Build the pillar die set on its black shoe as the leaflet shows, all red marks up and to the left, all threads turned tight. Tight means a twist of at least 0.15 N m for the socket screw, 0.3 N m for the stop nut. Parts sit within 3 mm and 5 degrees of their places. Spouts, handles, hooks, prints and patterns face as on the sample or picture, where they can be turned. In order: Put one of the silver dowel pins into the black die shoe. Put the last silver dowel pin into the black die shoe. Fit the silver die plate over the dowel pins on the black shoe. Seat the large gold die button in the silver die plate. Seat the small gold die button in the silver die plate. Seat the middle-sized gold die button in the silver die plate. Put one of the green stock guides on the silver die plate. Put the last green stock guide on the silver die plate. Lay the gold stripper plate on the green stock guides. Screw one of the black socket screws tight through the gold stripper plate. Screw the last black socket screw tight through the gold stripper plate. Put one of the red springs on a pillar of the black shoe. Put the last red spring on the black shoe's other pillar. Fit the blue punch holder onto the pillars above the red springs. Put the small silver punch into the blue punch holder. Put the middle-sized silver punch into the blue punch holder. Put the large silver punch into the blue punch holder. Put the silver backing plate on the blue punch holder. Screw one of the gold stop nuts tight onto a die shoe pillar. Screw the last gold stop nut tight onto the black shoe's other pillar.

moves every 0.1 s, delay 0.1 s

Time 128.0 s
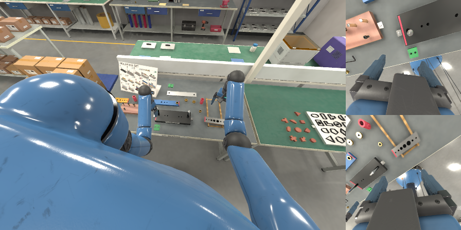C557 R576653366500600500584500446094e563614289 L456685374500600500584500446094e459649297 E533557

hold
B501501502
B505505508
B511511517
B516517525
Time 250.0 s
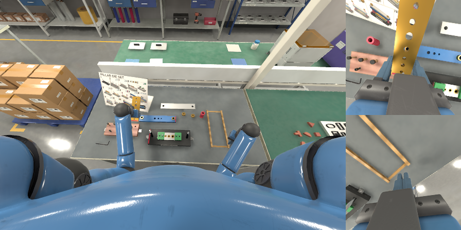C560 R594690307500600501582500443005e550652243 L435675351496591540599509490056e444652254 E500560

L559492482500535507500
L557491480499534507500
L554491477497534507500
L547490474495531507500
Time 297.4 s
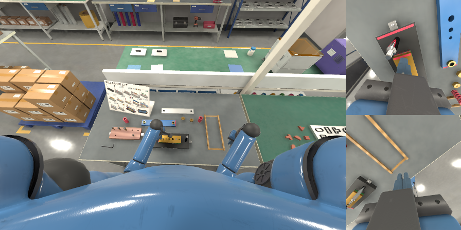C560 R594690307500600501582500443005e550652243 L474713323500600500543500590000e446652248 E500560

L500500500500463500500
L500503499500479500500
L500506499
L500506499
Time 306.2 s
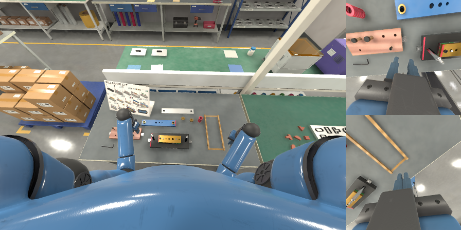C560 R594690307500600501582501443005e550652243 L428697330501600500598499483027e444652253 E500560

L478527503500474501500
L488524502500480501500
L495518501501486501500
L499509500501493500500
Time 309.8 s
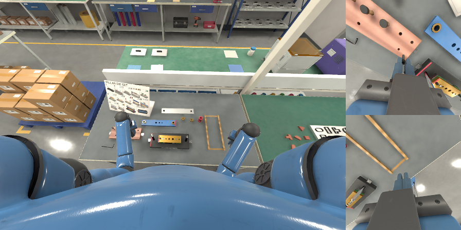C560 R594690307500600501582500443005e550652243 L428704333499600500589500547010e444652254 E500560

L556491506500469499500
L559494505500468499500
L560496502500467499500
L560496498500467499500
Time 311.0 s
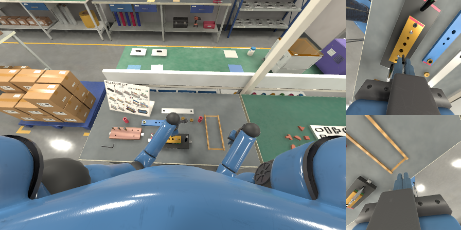C560 R594690307500600501582500443005e550652243 L504697322499600500463500593010e456650260 E500560

L523513491500483499500
L511513496500489499500
L504508498500495499500
hold
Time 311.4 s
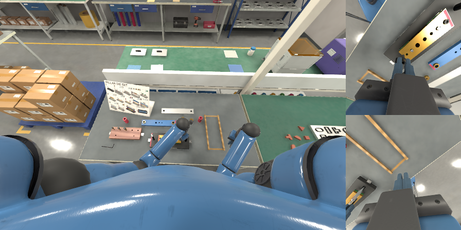C560 R594690307500600501582500443005e550652243 L513702319500600500444500583010e458650261 E500560

hold
hold
hold
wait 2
L498502504
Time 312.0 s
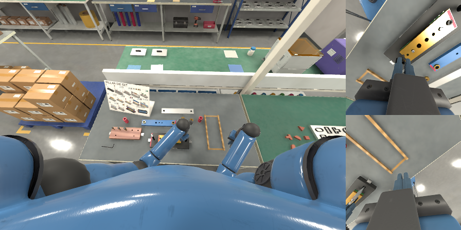C560 R594690307500600501582501443005e550652243 L513703319500600500443500582010e458650261 E500560

L496504507
L496504508
L496504507
L497504504
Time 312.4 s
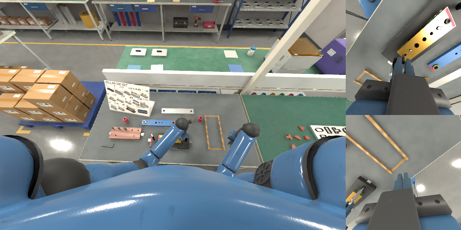C560 R594690307500600501582500443005e550652243 L512704321500600500443500582010e458650262 E500560

L499503501
L500503500
L500504499
L500504499
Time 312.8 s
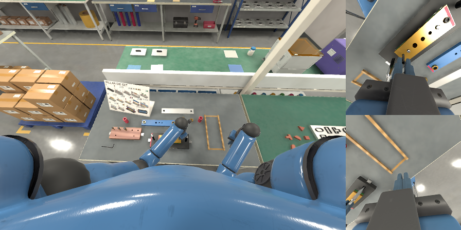C560 R594690307500600501582500443005e550652243 L511706322500600500443500582010e458650262 E500560

L500503500
L500502500
hold
hold
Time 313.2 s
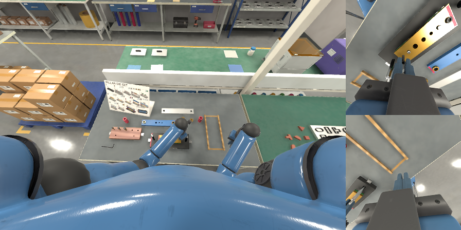C560 R594690307500600501582500443005e550652243 L511708322500600500443500582010e458650262 E500560

L500499500
L500500500
L500503500
L500506500
L500508500
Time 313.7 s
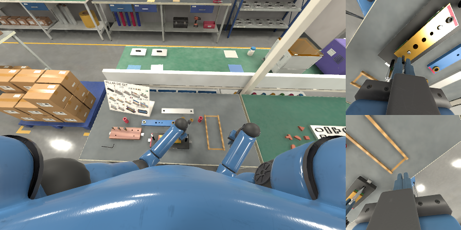C560 R594690307500600501582500443005e550652243 L511709322500600500443500582010e458650262 E500560

L500508500
L500505500
L500503500
hold
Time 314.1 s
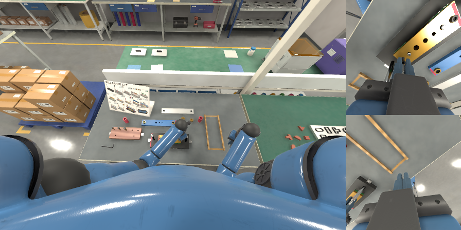C560 R594690307500600501582500443005e550652243 L511711322500600500443500582010e458650262 E500560

hold
hold
L500503500
L500506500
L500505500
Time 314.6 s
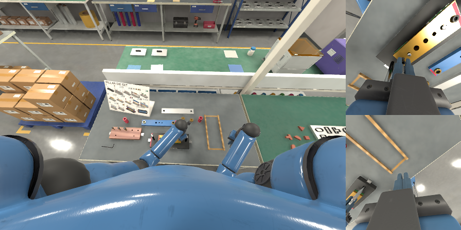C560 R594690307500600501582500443005e550652243 L511712322500600500443500582010e458650262 E500560

L500504499
hold
hold
hold
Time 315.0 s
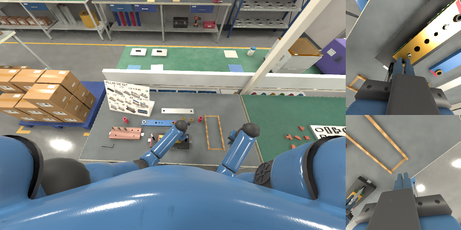C560 R594690307500600501582500443005e550652243 L511714322500600500443500582010e458650262 E500560

L499500499500514500500
L499500499500531500500
L499500499500544501500
L499500500500552500500
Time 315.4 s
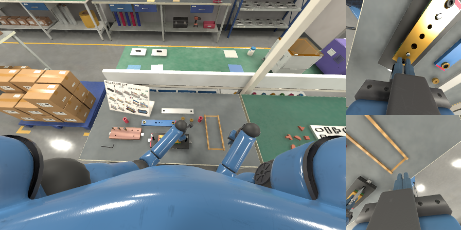C560 R594690307500600501582501443005e550652243 L511714322500600500481500598010e458650262 E500560

L499500500500556500500
L499500500500557500500
L499499500500558500500
L499499501500558500500
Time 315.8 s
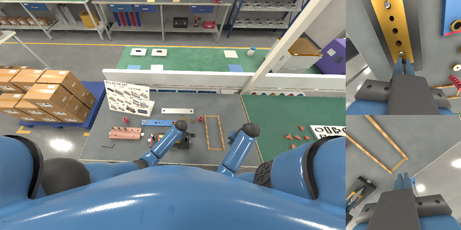C560 R594690307500600501582501443005e550652243 L511714322500600500563500578010e458650262 E500560

L499499501500557500500
L499499501500557500500
L500499502500557500500
L500499502500558500500
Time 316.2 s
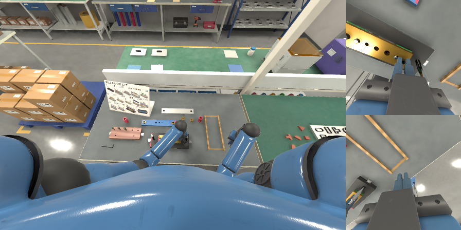C560 R594690307500600501582501443005e550652243 L511714322500600499599500513010e458650262 E500560

L500499502501558500500
L501499502501557500500
L501499502500557500500
L501499502500557499500
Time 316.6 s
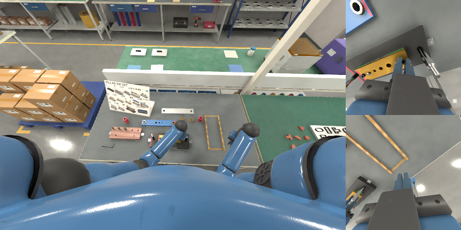C560 R594690307500600501582500443005e550652243 L511714322499600499565500424010e459650262 E500560

L501499502500558499500
L502499501500558499500
L502499501500557499500
L502499501500557499500
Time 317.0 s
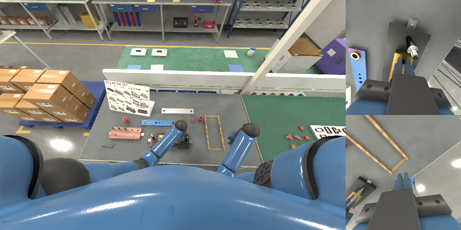C560 R594690307500600501582500443005e550652243 L511714322499600500483500401010e459650262 E500560

L502499500500558499500
L502499500500558499500
L502499500500557499500
L502499499500557499500
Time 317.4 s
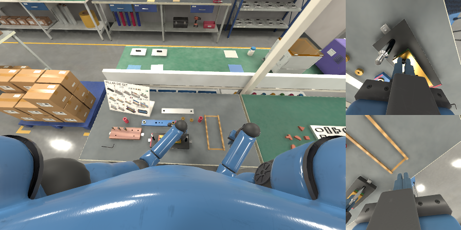C560 R594690307500600501582500443005e550652243 L511714322499600500420500441010e459650262 E500560

L502499499500558500500
L501499499499556500500
L501499499499548499500
L501499499500537500500
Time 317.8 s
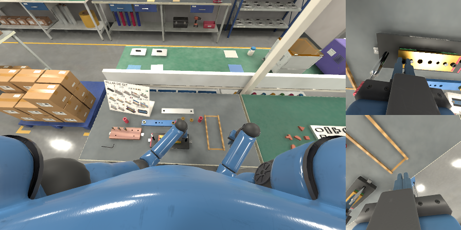C560 R594690307500600501582500443005e550652243 L511714322500600500402500521010e459650262 E500560

L500499499500520500500
hold
L500498499500501500500
hold
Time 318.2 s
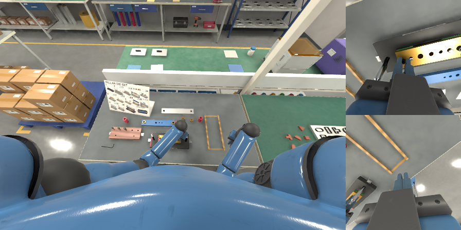C560 R594690307500600501582500443005e550652243 L511714322500600500411500546010e459650262 E500560

L500499499500500500514
hold
hold
hold
hold
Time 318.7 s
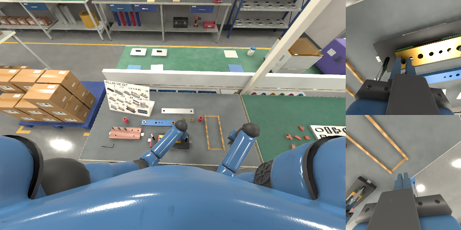C560 R594690307500600501582500443005e550652243 L511714322500600500411500546023e459650262 E500560

hold
L500499500
L500496500
L500494500500498500500
L500496500500485500500
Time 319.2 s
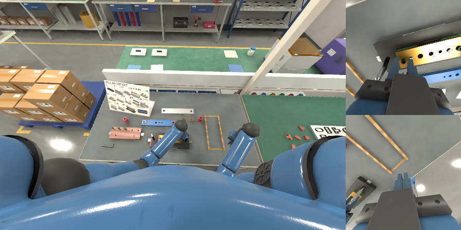C560 R594690307500600501582500443005e550652243 L511713322500600500411500545024e459650262 E500560

L500499500500471500476
L500500500500457500500
L500500500500447500500
L500499500500444500500
